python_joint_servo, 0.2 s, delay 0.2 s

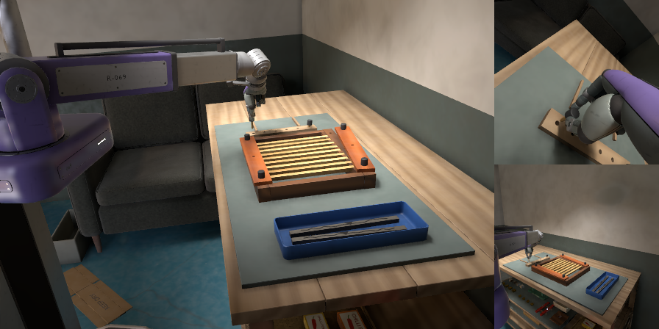R joints -47 84 174 34 -66 -68, 454 579 94, 1 0 -100, -27 96 0, 0, tips 15 37 121, 17 63 122, 7 31 73, -8 28 67, -17 30 58. Torso joints 686. Base. Camera 663 -749 521, -16 90 -41, 99 14 -7
arm.servo_j([-0.814, 1.463, 0.174, 0.596, -1.158, -1.189])
arm.gripper.move(0.000)
arm.move_thumb(0.015, 0.037, 0.121)
arm.move_index(0.017, 0.063, 0.122)
arm.move_middle(0.007, 0.031, 0.073)
arm.move_ring(-0.008, 0.028, 0.067)
arm.move_little(-0.017, 0.030, 0.058)
torso.move(0.686)
base.move(0.000, 0.000, 0.000)

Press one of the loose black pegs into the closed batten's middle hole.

arm.servo_j([-0.732, 1.529, 0.134, 0.610, -1.258, -1.223])
arm.move_thumb(0.019, 0.058, 0.112)
arm.move_index(0.019, 0.041, 0.115)
arm.move_middle(0.007, 0.032, 0.071)
arm.move_ring(-0.008, 0.029, 0.063)
arm.move_little(-0.017, 0.031, 0.057)
